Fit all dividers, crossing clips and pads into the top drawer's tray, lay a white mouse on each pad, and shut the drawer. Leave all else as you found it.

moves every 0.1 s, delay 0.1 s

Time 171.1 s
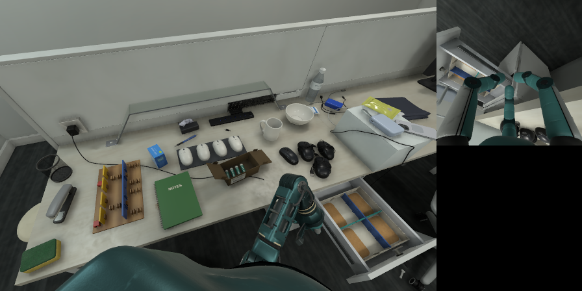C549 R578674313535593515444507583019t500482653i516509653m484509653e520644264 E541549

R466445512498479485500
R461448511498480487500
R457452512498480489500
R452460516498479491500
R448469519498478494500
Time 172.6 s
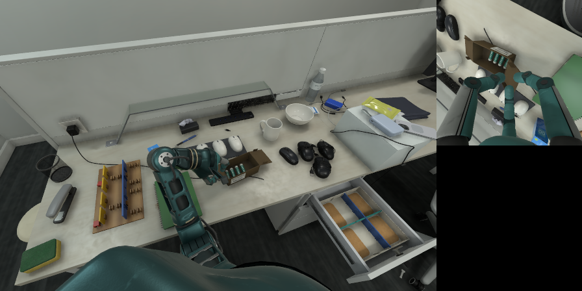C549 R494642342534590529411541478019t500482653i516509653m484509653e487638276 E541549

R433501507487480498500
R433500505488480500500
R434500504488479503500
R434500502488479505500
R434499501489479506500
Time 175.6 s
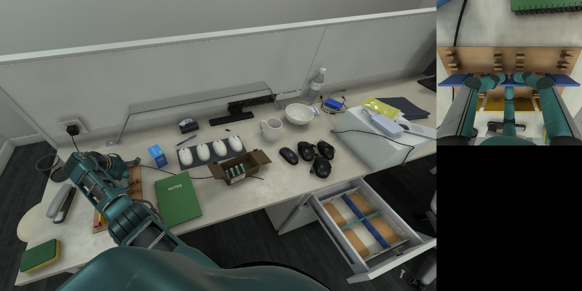C549 R403667343500600500480500402019t500483653i516509653m485509653e451611284 E541549

hold
Rt500506500i495497500m505497500
Rt500506500i495497500m501499500
Rt500506499i495497499
Rt500506499i494497499
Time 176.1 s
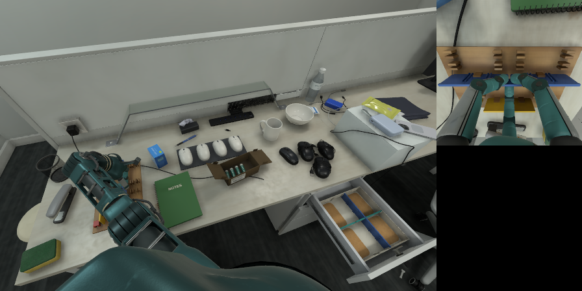C549 R403667343500600500480500402007t500490654i510506653m488507654e451611284 E541549

Rt500504498i496498498m507496497
Rt500507496i492495495m512493494
Rt500509495i490494493m514492493
hold
R500497500m513493493
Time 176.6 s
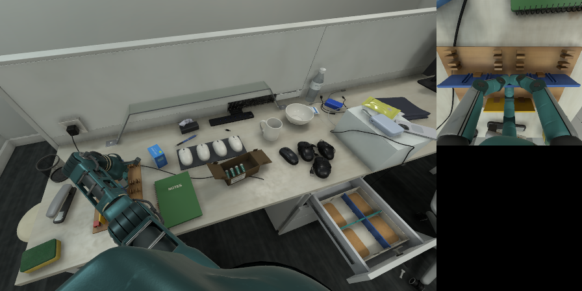C549 R403667343500600500480500402002t500493653i507504652m489506653e451611284 E541549

R500493500
R500488500t500508495m513492492
R501483500i490494494
R500476500
R500470500t500509495m514492492
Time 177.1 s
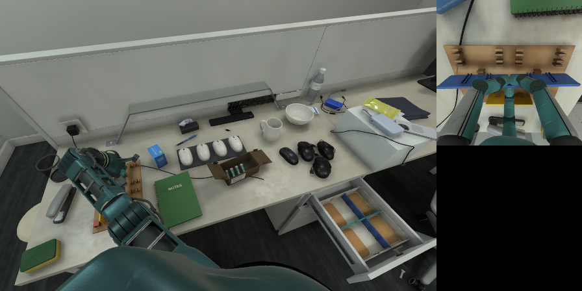C549 R403662343500600500480500402000t500494651i506503651m489506653e451610284 E541549

R500471500t500508496i491495494
R500476500i490494494
R501486499m514492492
Ri490494493m515492491
R500500500t500509495
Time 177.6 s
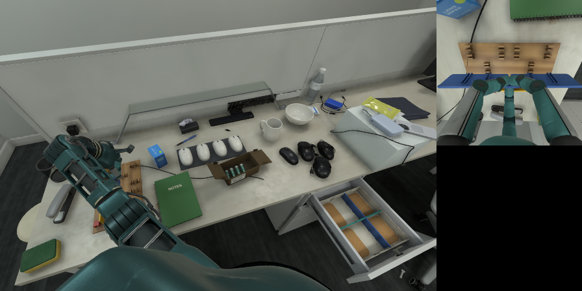C549 R403650343500600500480500402000t500494652i506503651m489506653e450608285 E541549

Ri489494493m515491491
hold
R502498501500501500500m516491491
R510492508502505500500
R520484516504510501500
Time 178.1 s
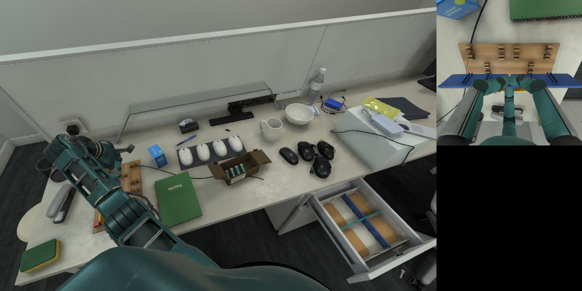C549 R404649343500600500479500402000t500494651i506503651m489506653e450608285 E541549

R533475525505516501500
R544469531506521502500
R550467531507524503500
R554470529507525503500
R557474527508527503500
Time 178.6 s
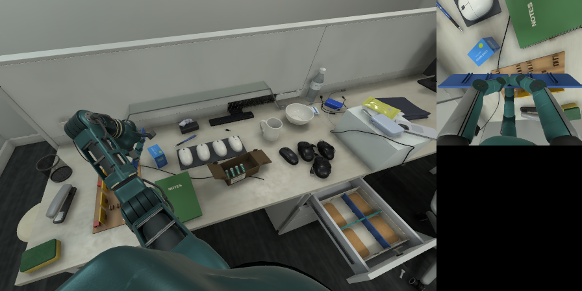C549 R425635358498599512446509416000t500494651i505503651m490506653e456608292 E541549

R559479524508528504500
R562484523509529505500
R563489522510530505500
R565494521511530505500
R564498519511529505500
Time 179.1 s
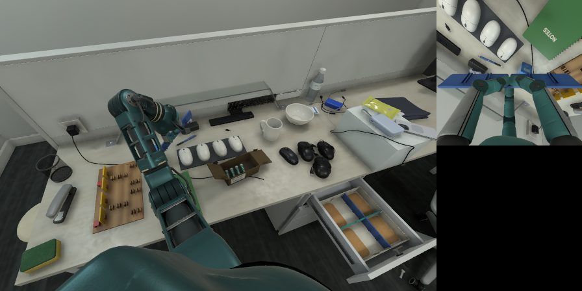C549 R461625373500595532408512464000t500494651i505503651m490506653e472611301 E541549

R565501518511529504500
R565503518511528503500
R565505518511526503500
R565507517511526503500
R565507516510525503500
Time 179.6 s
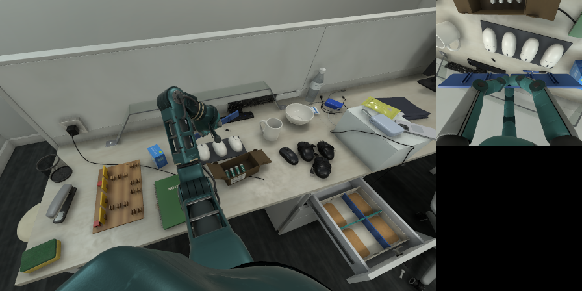C549 R497627383514587548402507517000t500494651i506503651m490506653e487614306 E541549

R565507515509524503500
R566506514508523504500
R566506512507523505500
R567505510506523506500
R568503507506522506500
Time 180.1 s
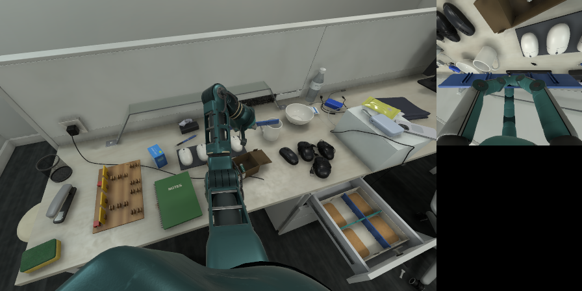C549 R530630390527582550416495554000t500494652i506503651m490506653e501611310 E541549

R568500503505522508500
R567499499504522510500
R567496493504522511500
R567494487505522512500
R566493481505522513500
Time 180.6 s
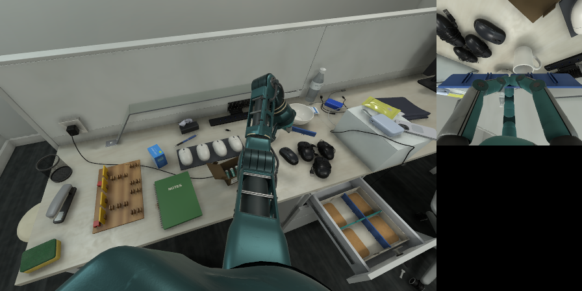C549 R567630389533583544447477582000t500494651i505503651m490506653e522598316 E541549

R564493477506522514500
R562494472508523514500
R561497468510523513500i488493492
R558502465511524511500
R556508463513526510500
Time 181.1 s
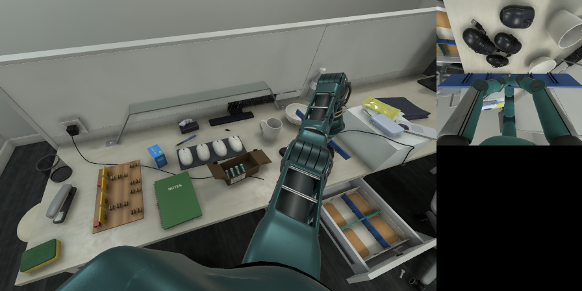C549 R604628373531584544499454589000t500494651i505503651m490506653e551585309 E541549

R551515460514527509500
R545521458515529507500
R536526457515530505500t500510495
R528530456515530504500
R517532456514530504500
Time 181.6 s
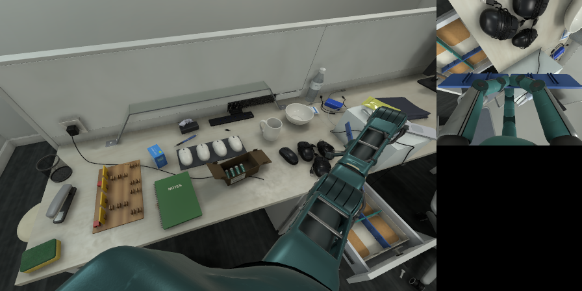C549 R626638353544577546544437564000t500494652i505503651m490506653e562597295 E541549

R508533456514531505500
R497532456513531506500
R489531456512531507500
R481529457511531508500
R475527459510531510500
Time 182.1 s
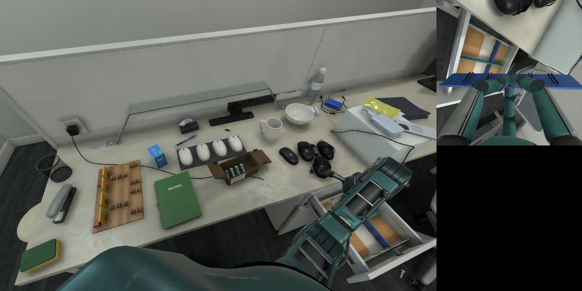C549 R626656329559573534574434512000t500494652i506503651m490506653e557622277 E541549

R470526462509531512500
R468524464509531513500
R466522466508531514500
R466520469506530515500
R467520473506529516500
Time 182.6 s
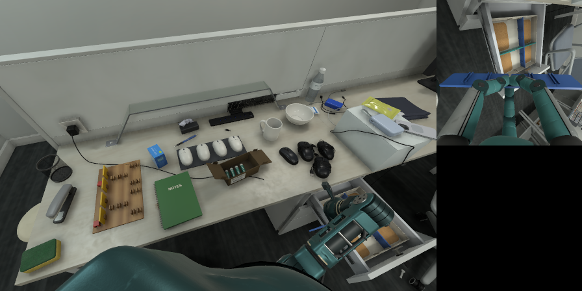C549 R609669308554583513578455457000t500494652i506503651m490506653e542638262 E541549

R469519476505529517500i489494493
R473518478504530518500
R475517481504530518500
R478517484503529518500
R481516487503529518500
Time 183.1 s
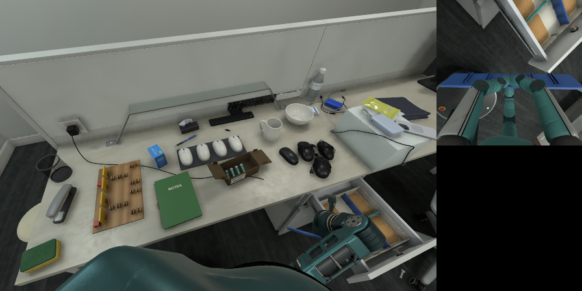C549 R593679296527596497552483417000t500495652i505503651m490506653e533644254 E541549

R483515489503529518500
R485514491503528517500
R489511494502523514500
R492507497502516510500
R496503499501509505500
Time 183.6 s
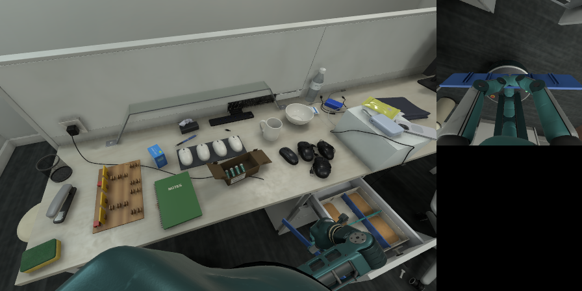C549 R584686291495600496510497401000t500494652i505503651m490506653e531645250 E541549

R499501500500503502500
hold
hold
hold
B506500497
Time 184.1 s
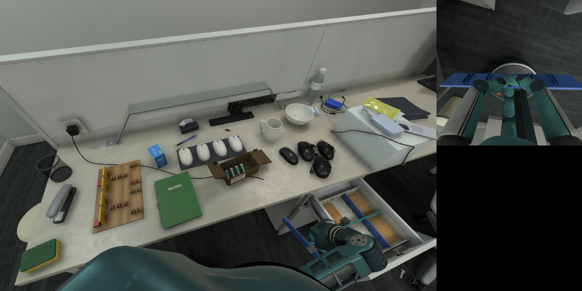C549 R583687291492600497505497400000t500494652i506503651m490506653e531645250 E541549

B516500493
B527500488
B537499483
B547499478
B554499476
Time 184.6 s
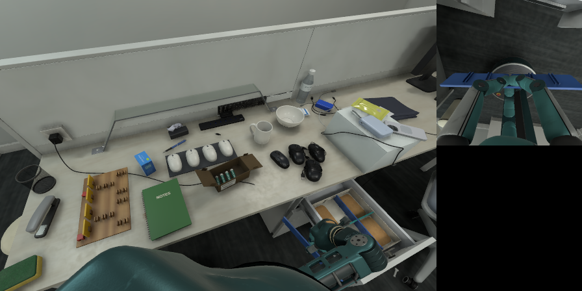C549 R584687291492600497505498400000t500494652i506503651m490506653e531645250 E541549

B560499474
B564498471
B567498470
B567498471
B565498472
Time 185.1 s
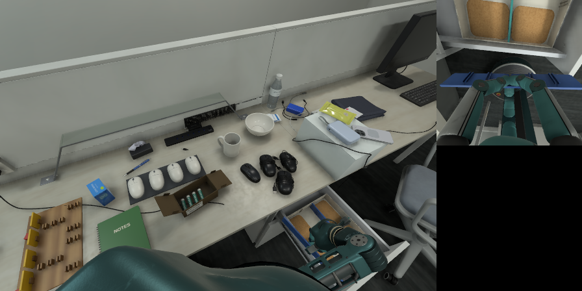C549 R584687291492600497505497400000t500494652i506503651m490506653e528645247 E541549

B561498473
B555499476
B548499480
B539499483
B530499487
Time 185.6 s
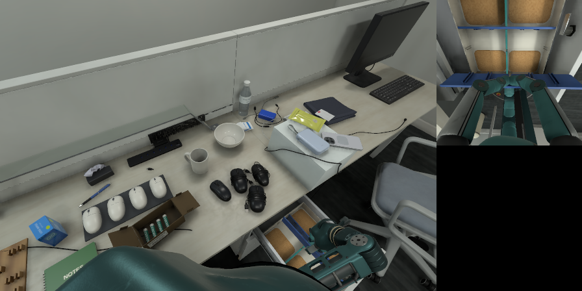C549 R583687291492600497505497400000t500495652i505503651m490506653e529645248 E541549

B519500493
hold
hold
hold
hold
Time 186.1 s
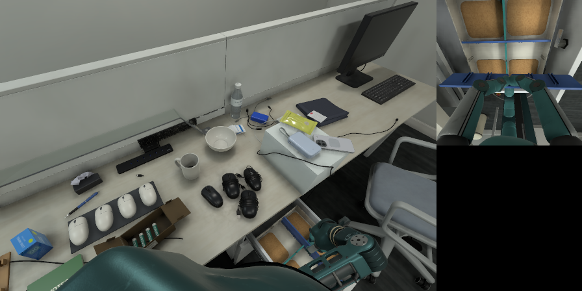C549 R584687291492600497505497400000t500495652i505503651m490506653e531645250 E541549

hold
hold
hold
hold
R496509501
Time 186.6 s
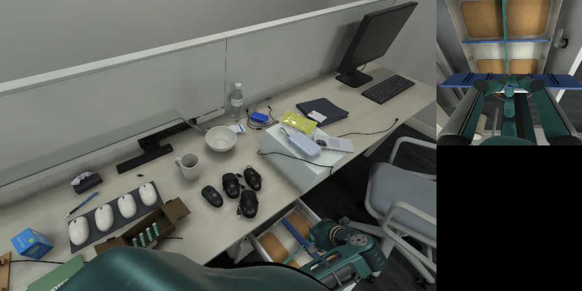C549 R584687291492600497505497400000t500494652i505503651m490506653e531645250 E541549

R494519502
R493529504
R494534505
R496533503
R499528501
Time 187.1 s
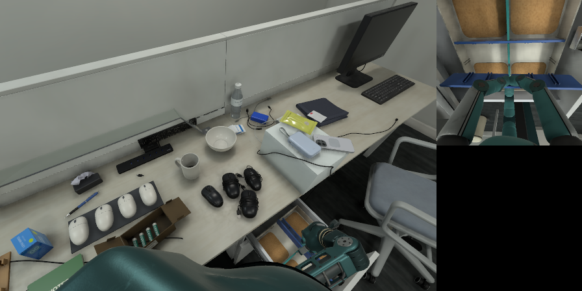C549 R581700293491600497505497400000t500494652i505503651m490506653e527646249 E541549

R500521500
R500513500
R500506500
hold
hold
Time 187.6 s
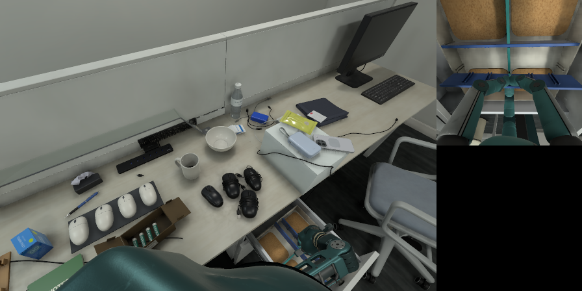C549 R581708293492600497505497400000t500494652i505503651m490506653e527646249 E541549

R501499500503499504500
R501499500505499507500
R502501500504500506500
R501505500
R500506500
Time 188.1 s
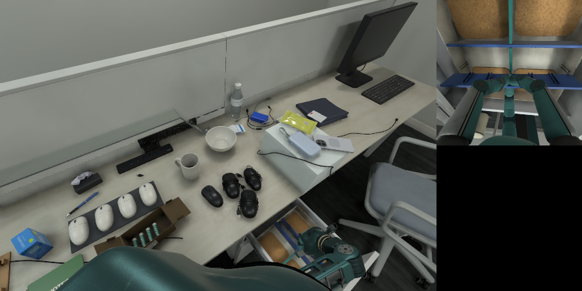C549 R581709293484599502506503400000t500494652i506503651m490506653e530645249 E541549

R500505499
hold
R500501499
R500501500
R501502501
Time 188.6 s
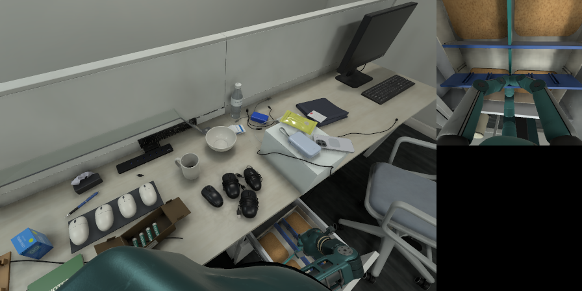C549 R581711293484599502506503400000t500494652i506503651m490506653e530645249 E541549

R501503500
R500504499
R500504499499500499500
R500504500498500499500
R500503500498499499500
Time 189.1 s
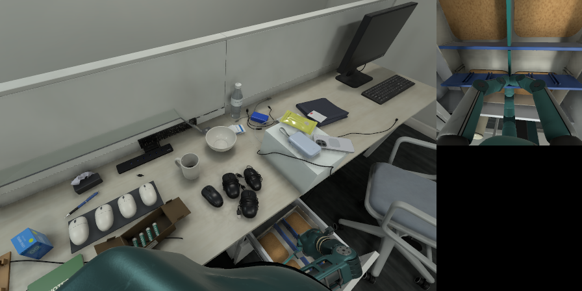C549 R581713293485599501506501400000t500494652i506503651m490506653e531645249 E541549

R500502500
R500501500499500499500
R501501500499501499500
R500501500
R500502500499500500500
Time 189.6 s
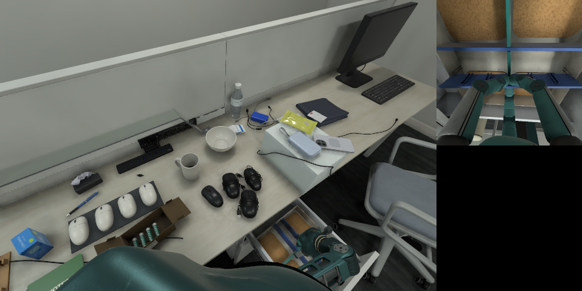C549 R581713293486599499506500400000t500494652i506503651m490506653e531645250 E541549

R500503500499500499500
R500503501499500499500
R499503500
hold
hold
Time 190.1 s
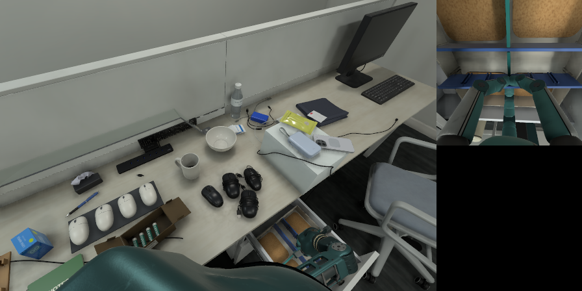C549 R581714293487599497506498400000t500495652i505503651m490506653e530645250 E541549

hold
hold
hold
R500501500
R500502500t500507496i491495495m512493493
Rt500503499i497498498m504498498
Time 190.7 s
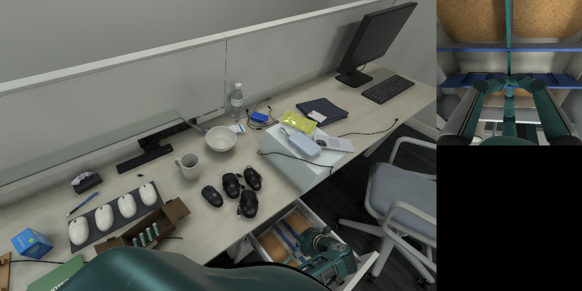C549 R581715293487599497506498400000t500494652i506503651m490506653e530645250 E541549

Rt500499500i501501500m499500500
Rt500498500i502501500
Rt500498500i502501500m499501500
Rt500497500i502501500m499501499
Rt500494500i505503500m496502499
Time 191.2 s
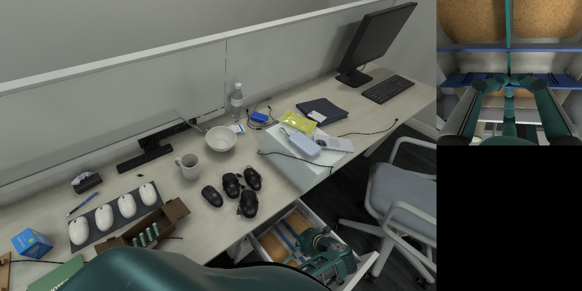C549 R581715293487599497506498400006t500491652i508505651m487507654e530645250 E541549

R500500500t500491500i507504501m493504499
Rt500492500i507504501m495503499
Rm498501500
Rm501499500
R500496500
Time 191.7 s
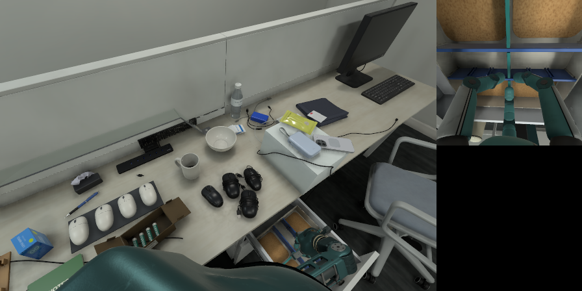C549 R581715293487599497506498400021t500482652i516509652m482510652e530645250 E541549

R500492500
R502488502500500497500
R504488503501499494500
R505491504502499491500
R505496504502499491500
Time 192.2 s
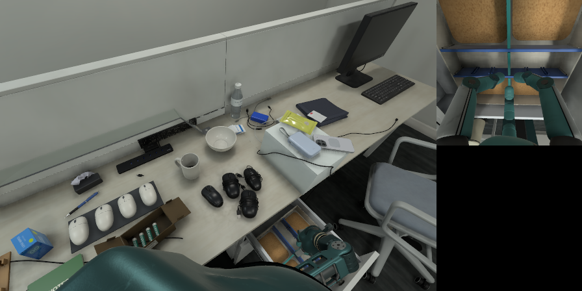C549 R582710294493600498507499400021t500481652i516509652m483510652e528646249 E541549

R504498503501499494500
hold
hold
hold
hold
R500505500
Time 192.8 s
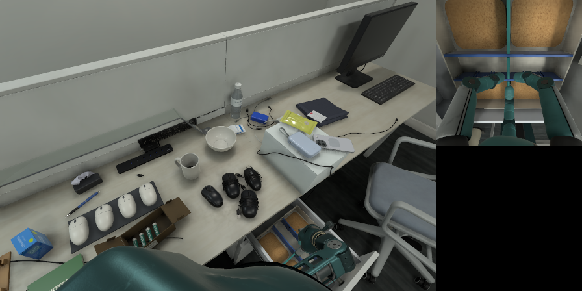C549 R584709295501600500508500400021t500481652i516509652m484510652e526647248 E541549

R499510500
R499513500500501501500
R500514501
R500510500
R500506500
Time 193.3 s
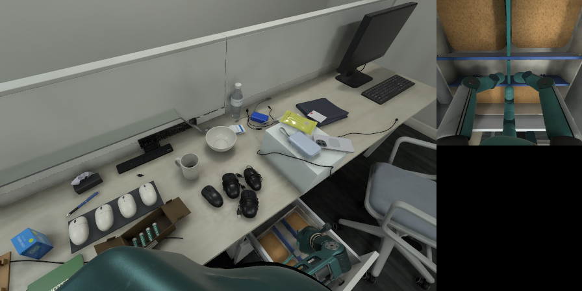C549 R584715295499600500507500400021t500481652i516509652m484510652e526646249 E541549

hold
hold
R500497500
R500490500
R500479500
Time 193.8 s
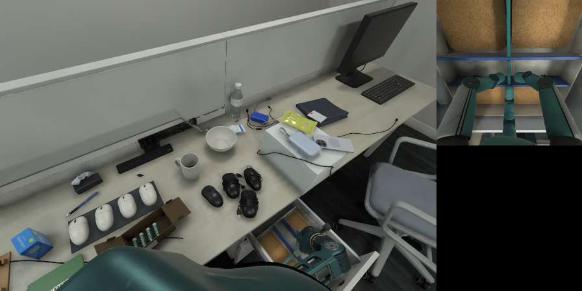C549 R584715295500600500507500400021t500481652i516509652m484509652e527646249 E541549

R499471500
R499471500
R500478500
R501488500500500500500
hold
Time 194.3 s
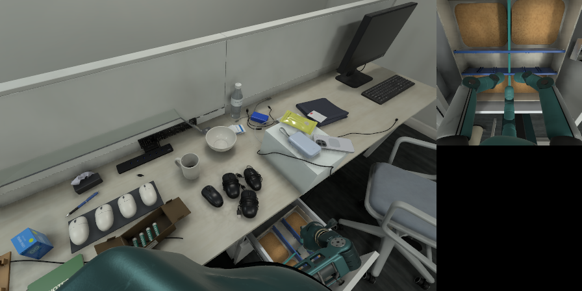C549 R583702295500600500507500400021t500481652i516509652m484510652e525647248 E541549

hold
hold
B498500500
B493500498
B485500496
B476500493
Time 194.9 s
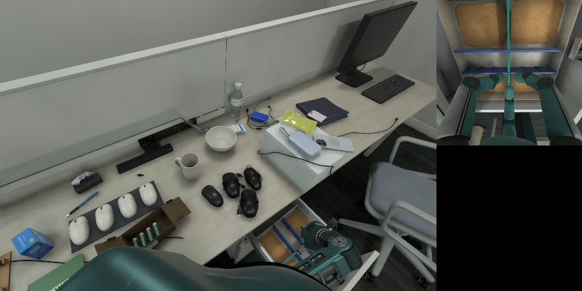C549 R583702295500600500507500400021t500481652i516509652m484510652e525647248 E541549

B467500492
B460500490
R499499499 B454500488
B448501485
B443501483
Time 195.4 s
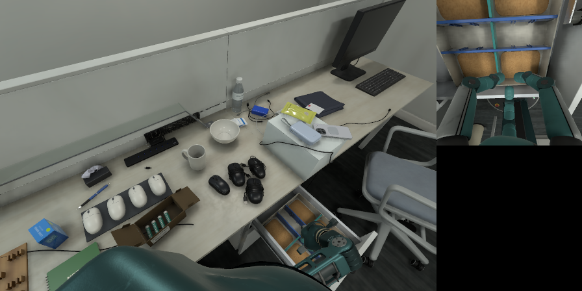C549 R583702295500600500507500400021t500481652i516509652m484510652e525647248 E541549

B437501483
B434501482
B431501480
B430501479
B429501479
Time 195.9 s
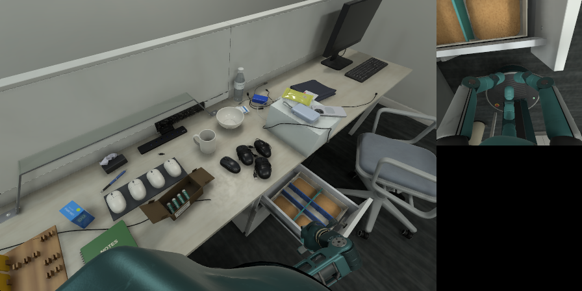C549 R583702295500600500507500400021t500481652i516509652m484510652e523647245 E541549

B429501478
B430501479
B432501480
B436501481
B440501482
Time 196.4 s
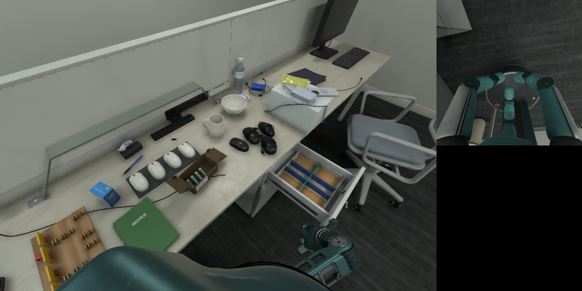C549 R584701295500600500507500400021t500481652i516509652m484510652e526647249 E541549

B445501484
B450501485
B457501487
B465501490
B472501493
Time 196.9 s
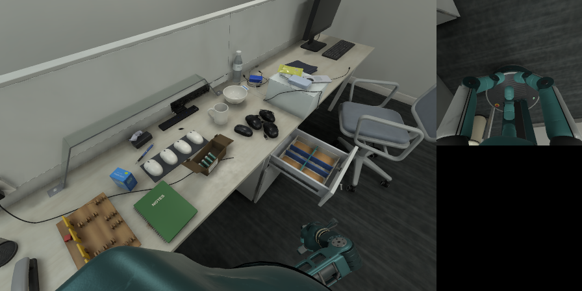C549 R584701295500600500507500400021t500481652i516509652m484510652e526647249 E541549

B480500496
B488500498
hold
hold
hold
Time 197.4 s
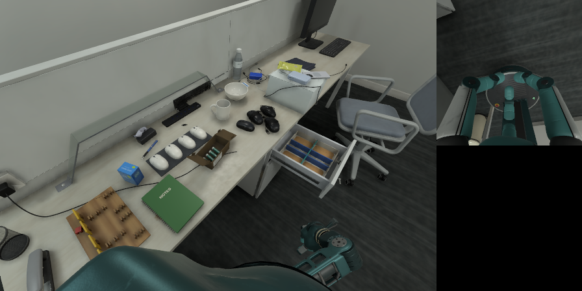C549 R584701295500600500507500400021t500481652i516509652m484510652e526647249 E541549

hold
hold
R496489509499498501500t500501500i499500500m501500500 B500500500
R491478520498496501500t500502499i497498498m503498498
R485466530497494502500t500506498i492496497m507496497
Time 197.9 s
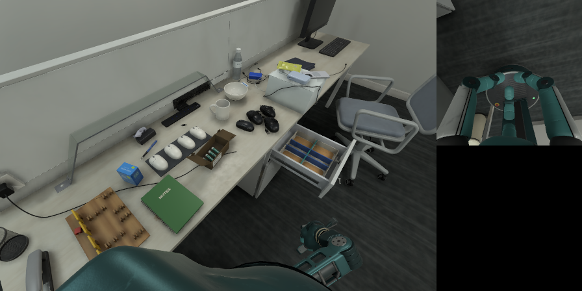C549 R583698298499600499509499400020t500482652i516509652m484509652e527646251 E541549

R478458536496493503500t500500501i500500501m500500501
R472453538495493502500i502501501
R467454536495495501500m497502502
R463455532496497499500t500499500
R459457530496498498500
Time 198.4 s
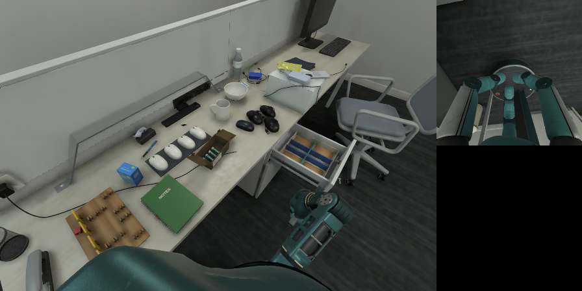C549 R570678314498600492519492402018t500483653i515508652m485509653e530643260 E541549

R454460528498499498500
R451462526500500498500
R449465524501500498500
R447469523503500499500
R444472522504498500500
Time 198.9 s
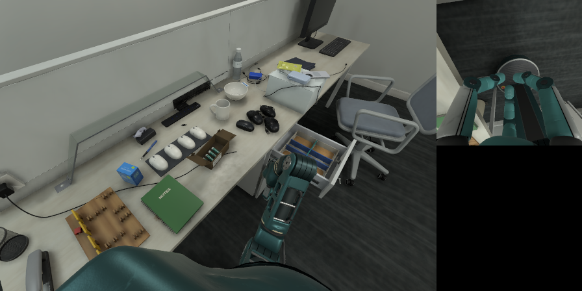C549 R542655330503599490520489403019t500482652i515509652m485509653e522639276 E541549

R442476521504496501500
R440480520503494501500
R439484519502491502500
R438487518500488503500
R436491516498487503500
